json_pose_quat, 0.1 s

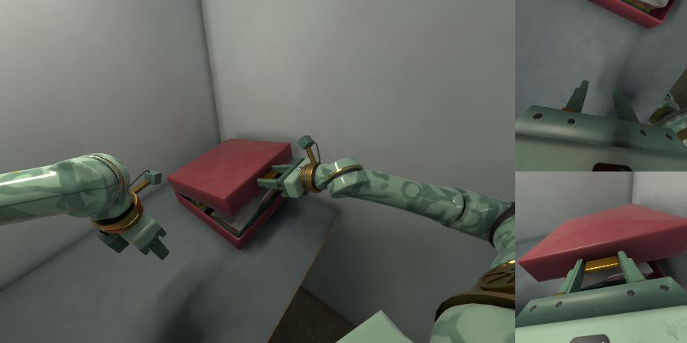R 502 -240 189, 79 40 -46, 45 -89 0, 60. L 436 75 162, 5 -7 -100, -83 -55 0, 46. Camera 150 -36 565, 68 -32 -66, -43 -90 0
{"right": {"position": [0.502, -0.240, 0.189], "rotation": [0.120, -0.832, -0.197, -0.505], "gripper": 0.060}, "left": {"position": [0.436, 0.075, 0.162], "rotation": [0.021, 0.881, -0.471, 0.039], "gripper": 0.046}}

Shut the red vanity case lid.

{"right": {"position": [0.493, -0.246, 0.168], "rotation": [0.125, -0.833, -0.198, -0.501], "gripper": 0.056}, "left": {"position": [0.436, 0.074, 0.162], "rotation": [0.020, 0.881, -0.471, 0.039]}}
